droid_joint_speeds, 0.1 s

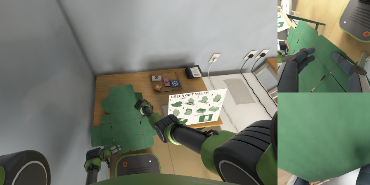R joints -22 22 33 -37 -66 -18, 551 -111 -8, 44 5 -90, 35 91 22, 59, tips 0 27 115, 12 103 128, -12 103 128. L joints 7 -32 89 6 -57 -75, 229 135 13, 29 -65 -71, -30 64 -71, 46, tips 0 32 146, 12 -31 147, -12 -31 147. Torso joints 833. Base. Camera 99 -5 1023, 51 -5 -86, -10 -99 0

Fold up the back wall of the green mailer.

[0.18, -0.14, 0.22, 0.40, 0.57, -0.37, 0.53, 0.000, 0.000, 0.000, 0.000, 0.000, 0.000, 0.000, 0.000, 0.000, 0.02, 0.00, 0.00, 0.00, 0.00, -0.02, 0.62, 0.000, 0.000, 0.000, 0.000, 0.000, 0.000, 0.000, 0.000, 0.000, 0.000, 0.000, 0.000, 0.00]
